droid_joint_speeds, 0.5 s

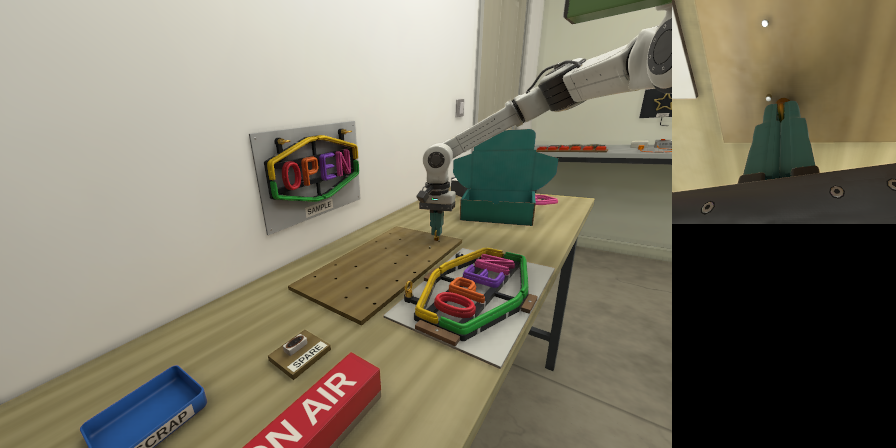R joints 63 88 -119 81 -87 61 -82, 797 -199 31, 0 0 -100, 99 17 0, 4. Torso joints 512. Base. Camera 391 653 396, 66 -67 -33, -73 -68 -9

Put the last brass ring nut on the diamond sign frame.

[0.04, 0.12, 0.06, 0.12, 0.06, 0.07, 0.04, 1.00, 0.000, 0.000, 0.000, 0.000]
